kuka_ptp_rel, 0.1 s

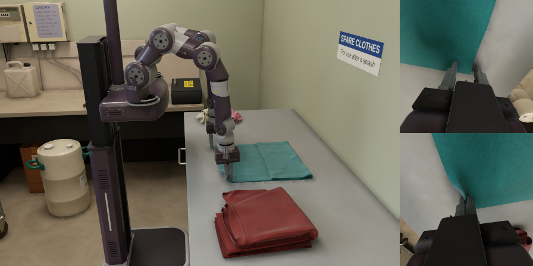R joints 14 38 60 75 30 2 -135, 388 -263 815, 8 0 -100, 100 4 8, 5. L joints -26 52 35 90 -30 2 -32, 372 43 818, 3 1 -100, -100 -2 -3, 42. Torso joints 813. Base. Camera 207 -1519 1534, 5 92 -38, 100 -6 -2

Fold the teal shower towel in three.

R: PTP_REL {A1 -0.01, A2 0.15, A3 -0.22, A4 0.10, A5 -0.04, A6 -0.01, A7 0.05}
R: GRIP(2.6)
L: PTP_REL {A1 -0.02, A2 -0.26, A3 0.70, A4 -0.46, A5 -0.08, A6 -0.01, A7 0.23}
